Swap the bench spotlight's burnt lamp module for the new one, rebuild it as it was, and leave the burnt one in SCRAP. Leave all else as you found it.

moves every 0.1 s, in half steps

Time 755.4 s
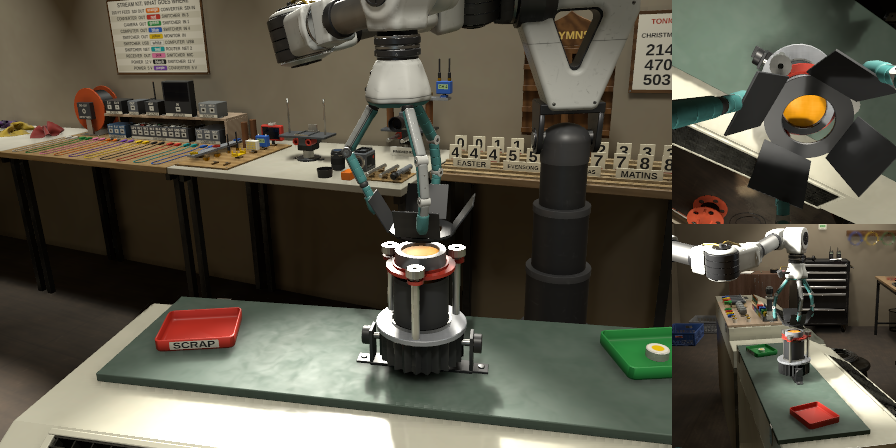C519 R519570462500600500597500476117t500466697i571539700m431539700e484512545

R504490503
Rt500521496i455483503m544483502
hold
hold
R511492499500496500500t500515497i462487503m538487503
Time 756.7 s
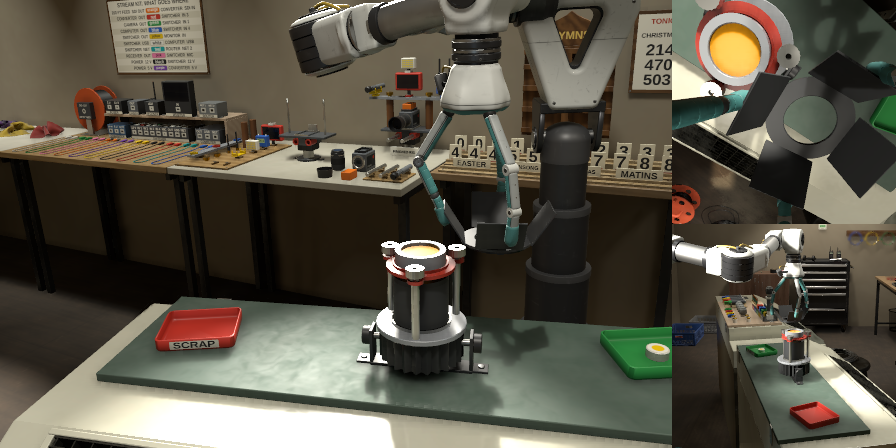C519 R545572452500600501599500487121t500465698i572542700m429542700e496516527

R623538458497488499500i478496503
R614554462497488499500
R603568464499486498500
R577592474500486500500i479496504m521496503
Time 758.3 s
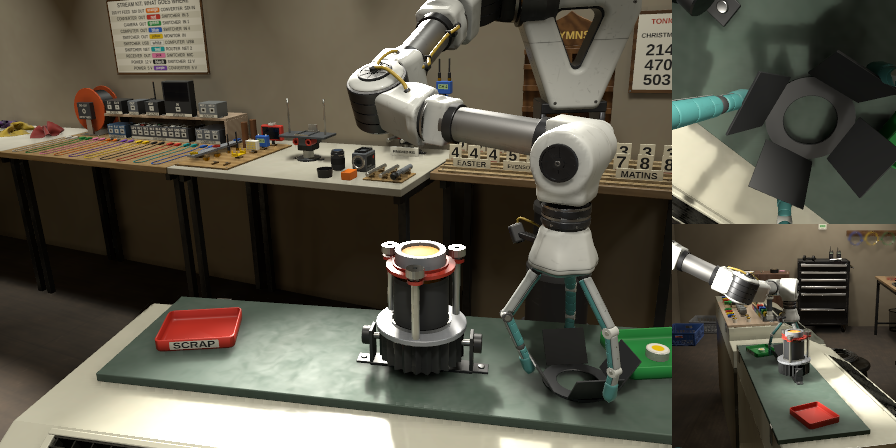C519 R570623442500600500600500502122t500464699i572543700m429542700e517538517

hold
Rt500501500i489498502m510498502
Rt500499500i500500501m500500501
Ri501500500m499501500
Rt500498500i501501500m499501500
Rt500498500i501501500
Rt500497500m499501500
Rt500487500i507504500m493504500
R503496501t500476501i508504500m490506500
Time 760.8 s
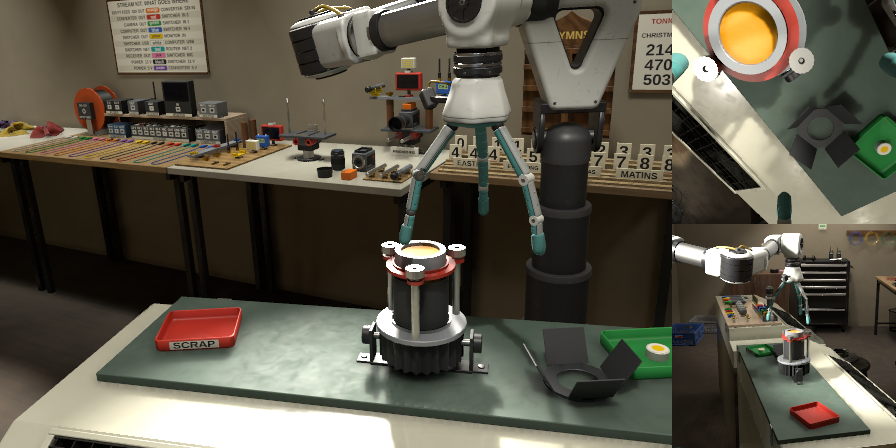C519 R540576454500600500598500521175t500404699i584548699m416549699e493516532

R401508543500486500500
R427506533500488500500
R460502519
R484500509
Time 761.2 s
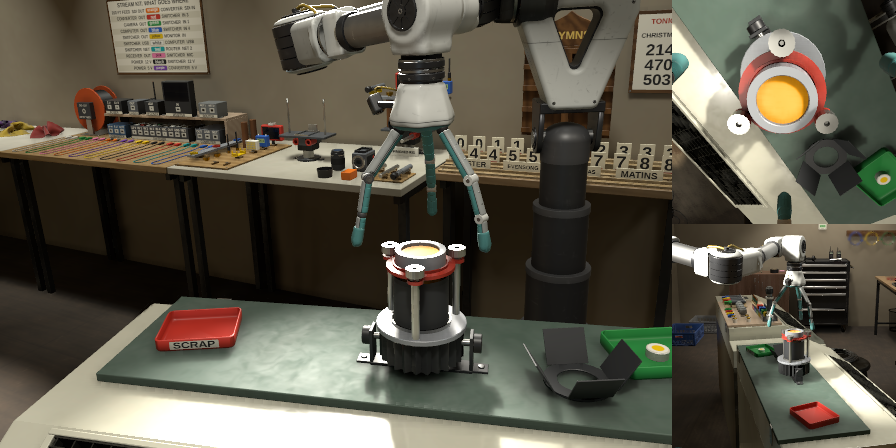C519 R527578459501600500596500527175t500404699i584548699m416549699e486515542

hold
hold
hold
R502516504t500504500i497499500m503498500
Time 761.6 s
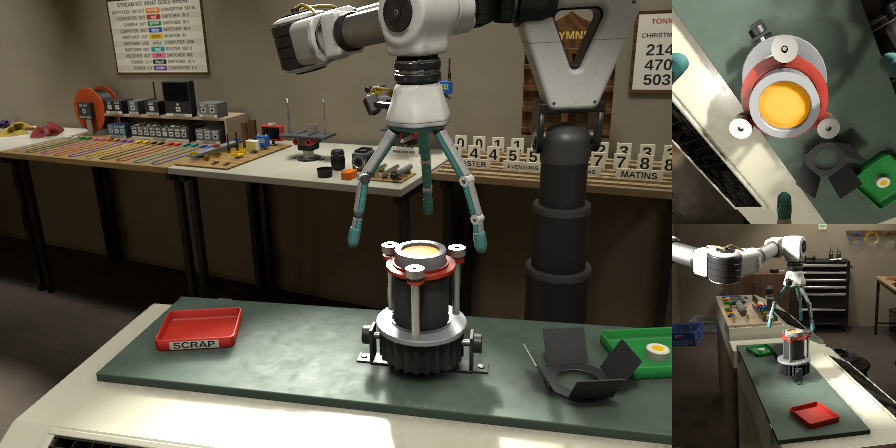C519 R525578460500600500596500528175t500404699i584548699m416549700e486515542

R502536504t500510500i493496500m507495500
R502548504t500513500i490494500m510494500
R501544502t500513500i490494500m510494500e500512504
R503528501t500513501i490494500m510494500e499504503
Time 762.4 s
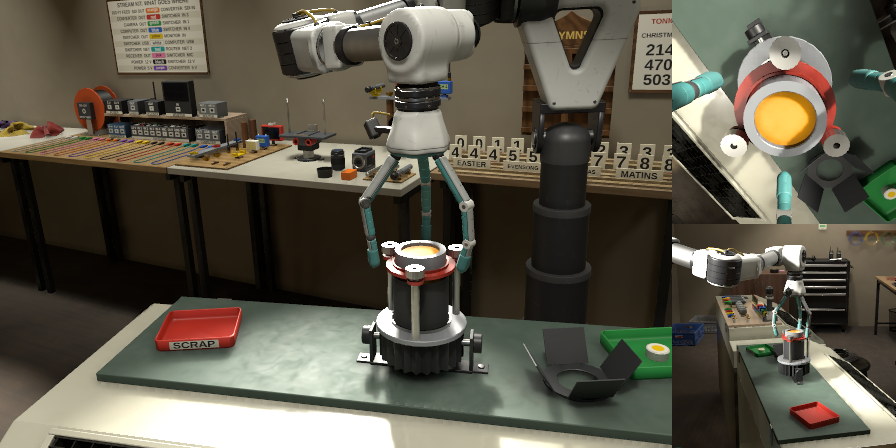C519 R525586460500600500596500528120t500435700i558534700m442534700e486517543

Rt500511500i490494500m510494500
Rt500511500i490494500m510494500
Rt500511500i490494500m510494500
Rt500512500i490494500m510494500
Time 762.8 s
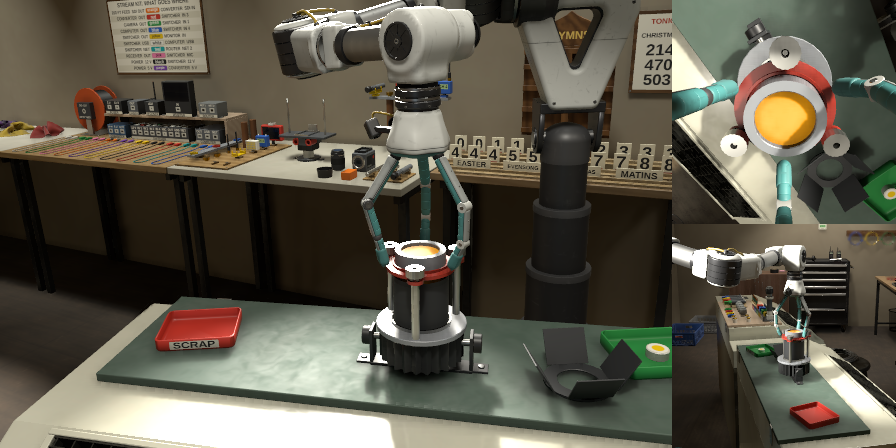C519 R525586460500600500596500528094t500448700i547527700m453527700e486517543

Rt500512500i490494500m510494500
Rt500512500i490494500m510494500
Rt500505500i489494500m511494500
Rt500506500i495498500m505498500
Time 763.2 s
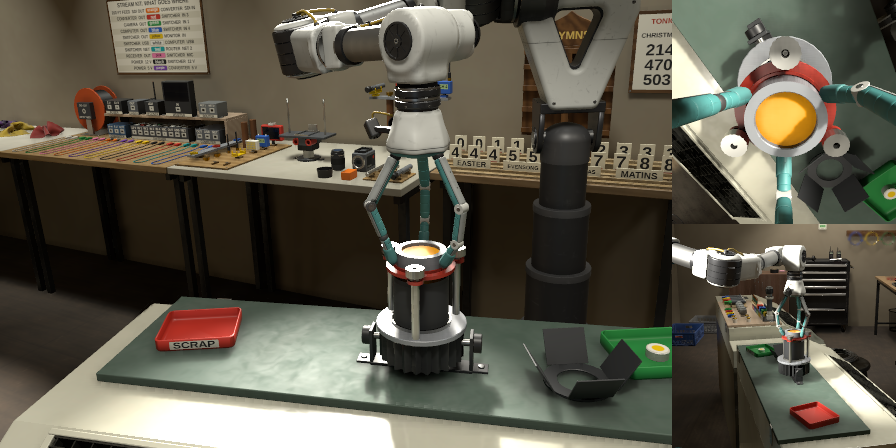C519 R525586460500600500596500528069t500461700i536521700m464520700e486517543

R504496503t500504499i496498499m504498499
R504486503t500510498i490494498m510494498
R502468504t500515497i482490496m517490496
R497434506t500515497i481489496m519490496
R485406515
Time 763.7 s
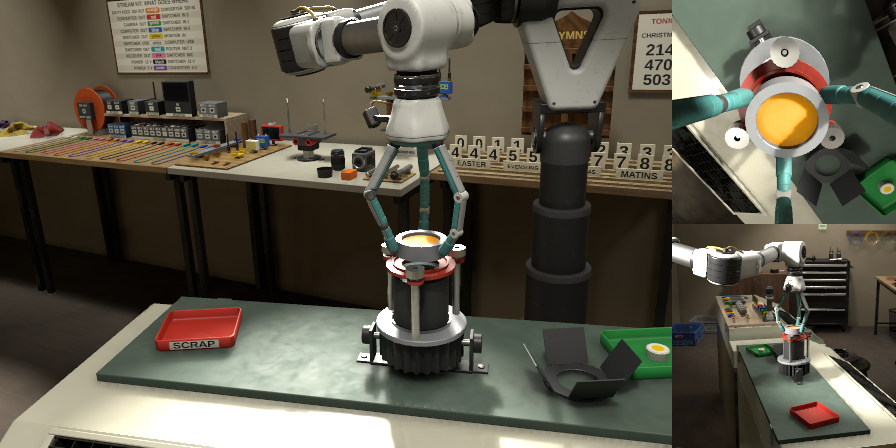C519 R525581460500600500596500528066t500463699i535521700m465520700e486516543

R455410534
R423436556i481488496m519489496
R399476574
R388504582
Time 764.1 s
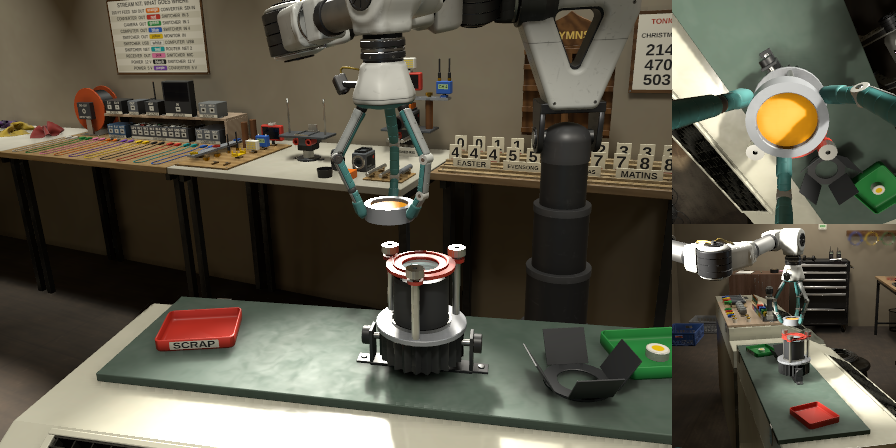C519 R512571469500600500596500528066t500463699i536521700m465520700e480511552

R386524583
R385530581
R387534580
R389540581501500502500
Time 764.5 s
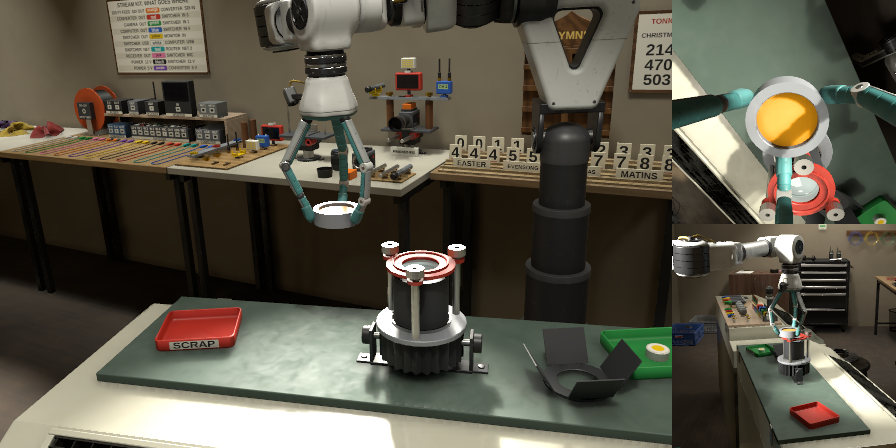C519 R495576480501600500596500528066t500463699i536521700m465520700e475507570

R393550579
R399564574
R418586559
R440608544
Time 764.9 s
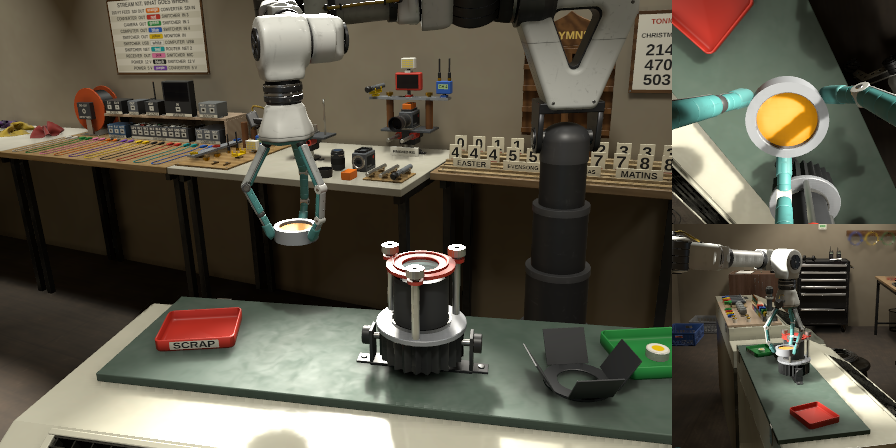C519 R477589493500600500596500528066t500463699i536521700m465520700e473503584

R467626527
R487636514
R498640505
R502638504e506540465
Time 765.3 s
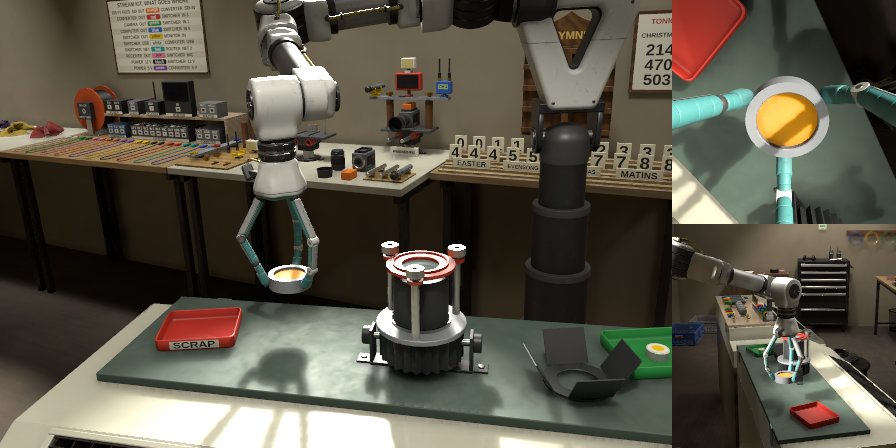C519 R474611495500600501596500528066t500463699i536521700m465520700e473507583

R502616504
R503588501
R504556503
R504534503i481489496m519490496
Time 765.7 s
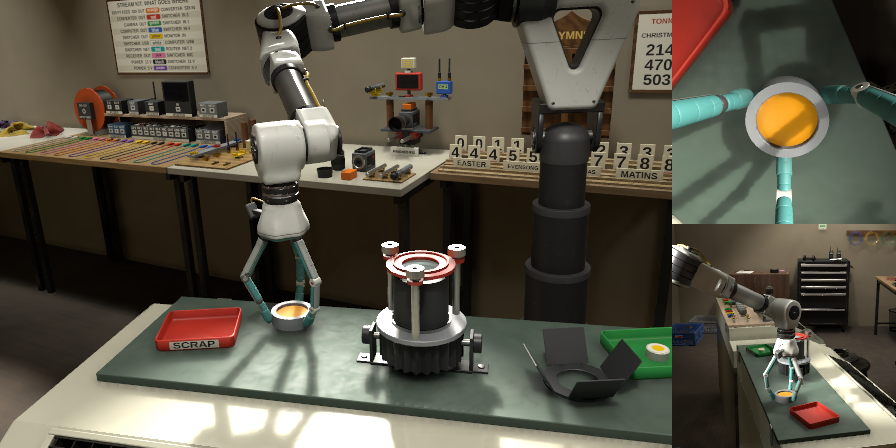C519 R474626496500600500596500528066t500463699i536521700m465520700e474512579

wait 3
Rt500510498i485492497m514493497
Rt500503499i495497499m505498499
Rt500499500i501500500m499500500
Rt500499500i501501500m499501500
Rt500498500i501501500m499501500
Rt500498500i502501500m498501500
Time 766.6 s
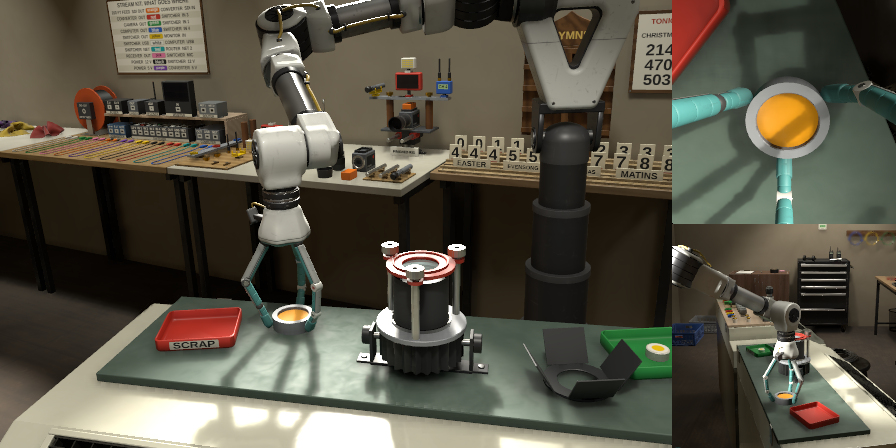C519 R474628495500600500596500528071t500461699i538522699m463522699e474513578

R501490502t500493500i505503500m495503500
R501480502t500489500i508504500m492504500
R501466502i505503500m495503500
R504458503i502501500
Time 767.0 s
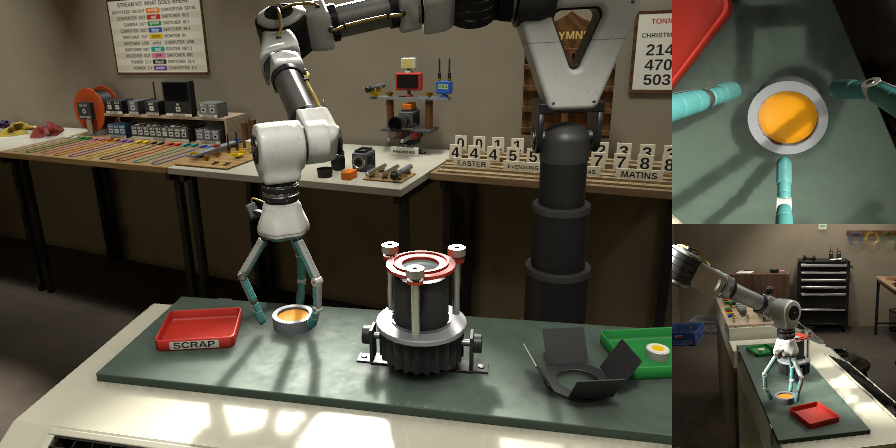C519 R473625496500600500596500528088t500450699i544525699m457525699e474512579

R504466503
R504478500
hold
hold
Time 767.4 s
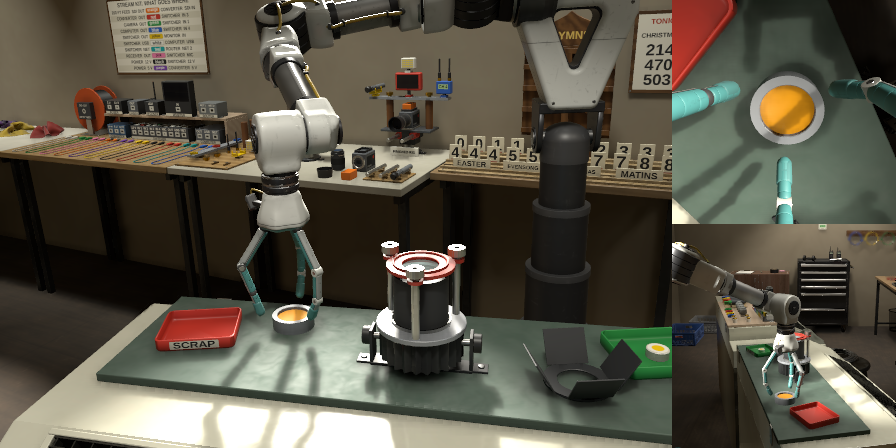C519 R474622495500600500596500528088t500450699i544525699m457525699e474511580

hold
hold
R502480504500528500500t500506500i495497500m505497500
R502460504500558500500t500511500i490495500m510494500
R501428502500594500500t500512500i490494500m510494500
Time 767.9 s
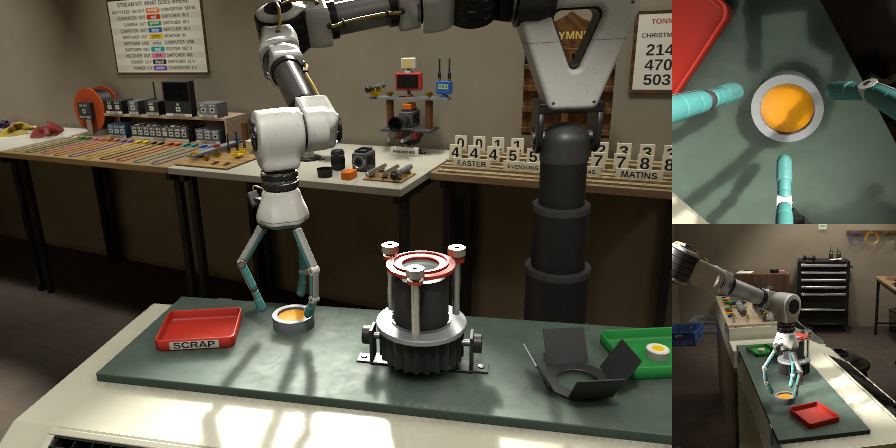C519 R474619495500600500599500516077t500455699i540523699m461523699e473510581

R504402503500618500500t500512500i490494500m510494500
R503382501500632500500t500511500i490494500m510494500
R504372500500638500500t500500501i499499500m501499500
R513372491500640500500t500504500i493496499m507496499
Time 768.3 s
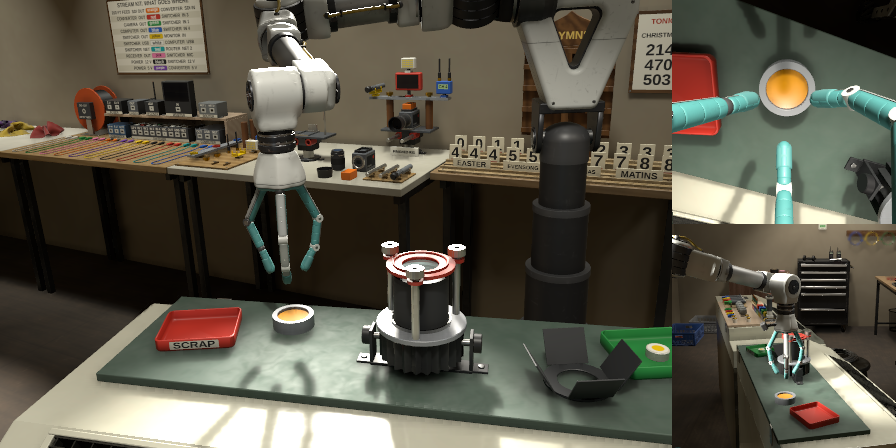C519 R474603495500600500586500449052t500468699i529516700m472516699e473505585

R525378479500640500500t500502500i498499500m502499500
R545394462502640499500t500505500i496498500m504498500
R561412441502638499500t500502500i497499500m502499500e504514445
R576434426502640499500t500508498i490494498m509494498e509522424
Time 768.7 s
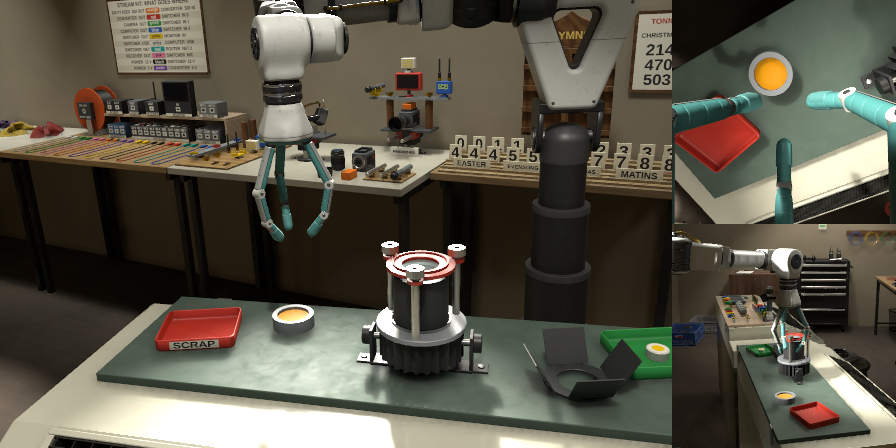C519 R479585490500600500524500403045t500471700i525515699m475514699e473504582

R585448417500640500500t500502500i498499500m501499500e514526413
R590460414500640500500i501501501e519528405
R592466413500640500500t500497501e525528400
R592470413500640500500e530524397
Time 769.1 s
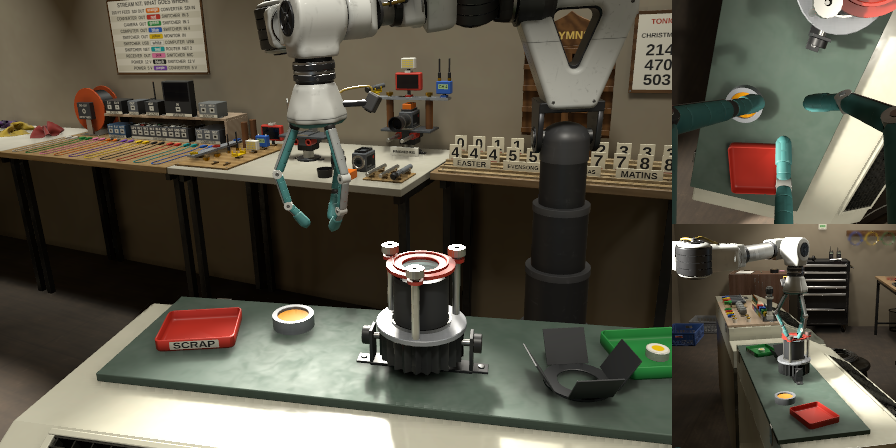C519 R491578478500600500456500410040t500473699i523513699m477513699e476509566

R592470413500640500500i501500500e535518397
R592472413500640500500
R592474413498640501500
R592486413498640501500
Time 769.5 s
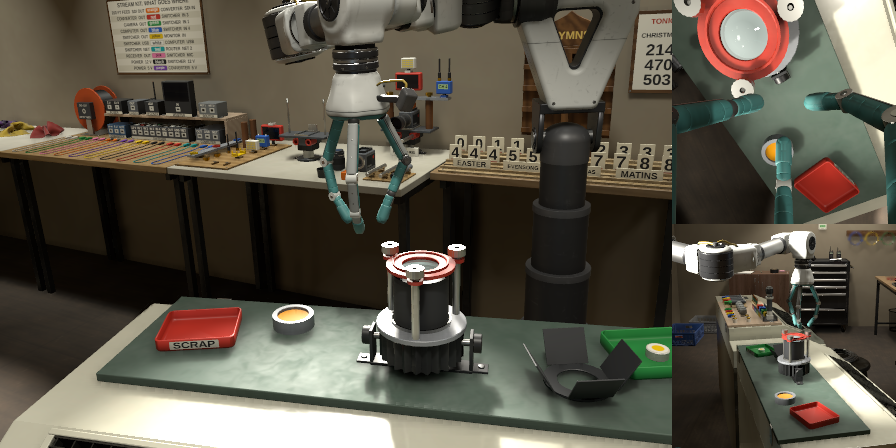C519 R508573461501600501403501477042t500473699i524514700m477513699e482512548

R590502414498638501500
R575536429500624500500
R556566449500606500500
R533576473500570500500
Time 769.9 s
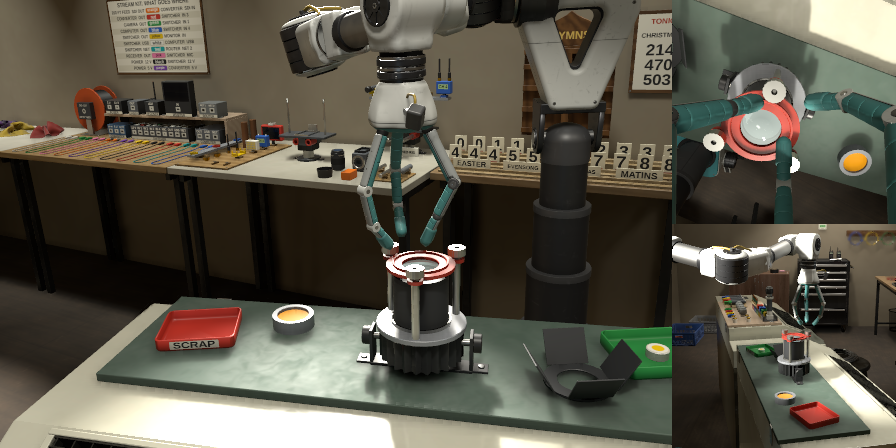C519 R519576449500600501409500541042t500473699i524514700m477513699e491517535

R517566489
R506540499
hold
hold
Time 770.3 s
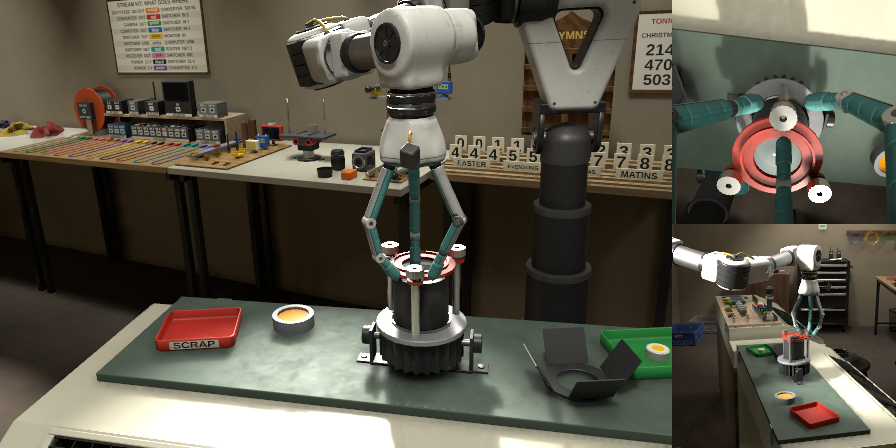C519 R522586446501600500421500561042t500473699i524514700m477513699e493521533

hold
hold
R504498503t500505500i495497500m504498500
Rt500511500i490494500m509495500
Rt500512500i489494500m510495500
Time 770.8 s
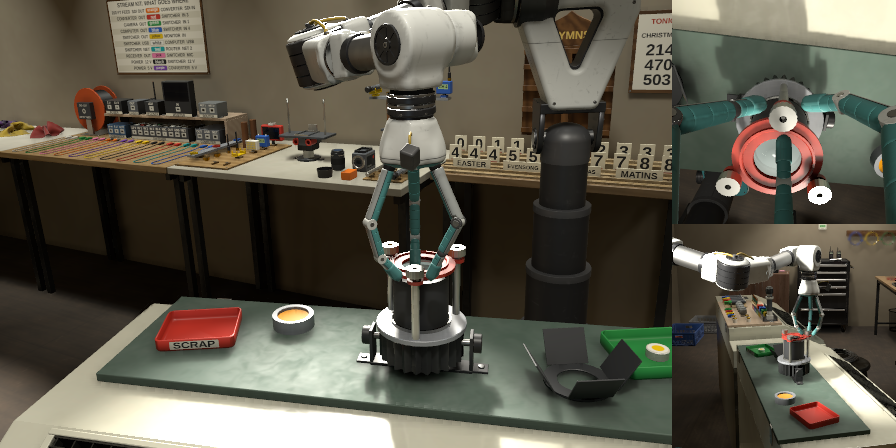C519 R522587447500600500421500561032t500478699i519511700m480511699e493521534

Rt500502500i496498499m503499500
R504498503500494500500t500508498i489494496m510494497e499492498
R504498503500482500500t500516494i480488491m519489492
R504496503500444500500t500514495i482489493m517490493
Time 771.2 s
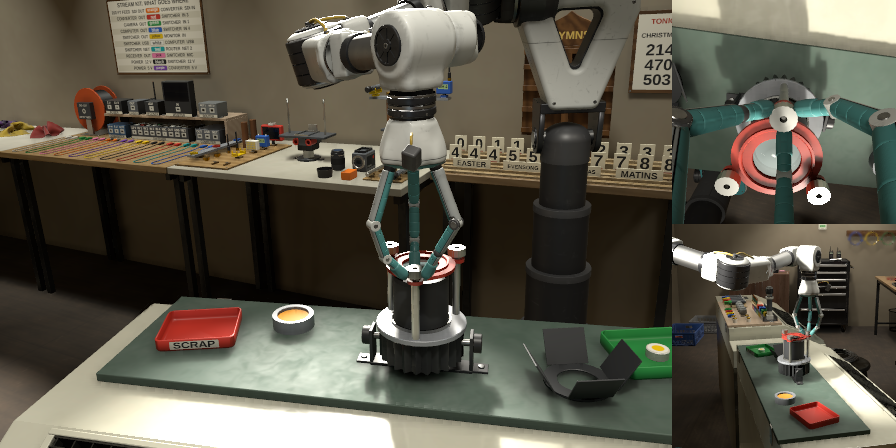C519 R522587447500600500419500558019t500484699i513508699m486508699e493520534

R504496503498406501500
R504496503498374501500
R504496503500362500500t500513496i483488493m517490494
R504496503500356500500m517490493e497486499
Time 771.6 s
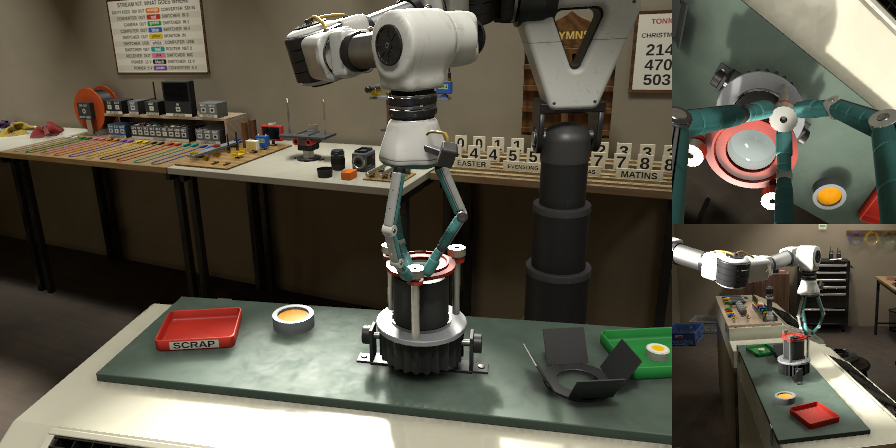C519 R522587446500600500400500502018t500484699i513509699m487508699e492520534

R504496503500356500500t500514495i482487492m518490493
R504494503500356500500
R504496503500356500500i481486492m519489492
R504496503500356500500t500515495i481486491
